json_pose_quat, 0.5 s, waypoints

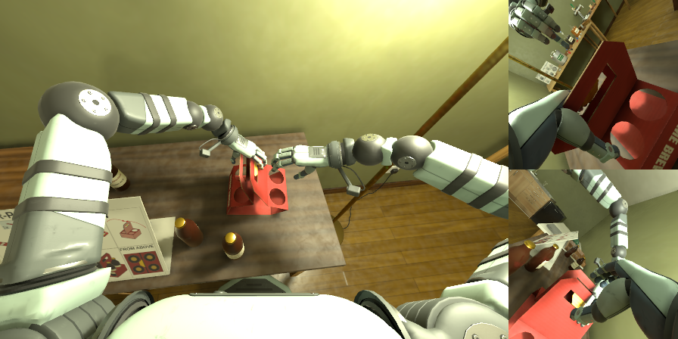R 415 -87 269, 7 49 -87, 10 87 49, 60, tips 12 3 105, 18 75 105, 4 76 105, -10 76 102. L 511 24 165, 0 -2 -100, 23 97 -2, 81, tips 12 5 103, 17 -92 101, 3 -96 101, -10 -95 99. Base. Head 0 57. Camera 124 -2 736, 54 0 -84, 0 -100 0
{"right": {"position": [0.415, -0.087, 0.269], "rotation": [0.019, 0.056, 0.966, 0.254], "gripper": 0.060, "thumb": [0.012, 0.003, 0.105], "index": [0.018, 0.075, 0.105], "middle": [0.004, 0.076, 0.105], "ring": [-0.010, 0.076, 0.102]}, "left": {"position": [0.511, 0.024, 0.165], "rotation": [0.000, 0.114, 0.993, -0.009], "gripper": 0.081, "thumb": [0.012, 0.005, 0.103], "index": [0.017, -0.092, 0.101], "middle": [0.003, -0.096, 0.101], "ring": [-0.010, -0.095, 0.099]}, "base": [0.000, 0.000, 0.000], "head": [-0.001, 0.999]}

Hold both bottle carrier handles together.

{"right": {"position": [0.414, -0.090, 0.269], "rotation": [0.019, 0.058, 0.964, 0.260], "thumb": [0.013, 0.003, 0.104], "middle": [0.004, 0.075, 0.105], "ring": [-0.010, 0.075, 0.102]}, "left": {"position": [0.511, 0.025, 0.163], "rotation": [0.000, 0.114, 0.993, -0.001], "gripper": 0.057, "thumb": [0.013, -0.014, 0.107], "index": [0.017, -0.077, 0.107], "middle": [0.003, -0.083, 0.105], "ring": [-0.010, -0.088, 0.102]}}
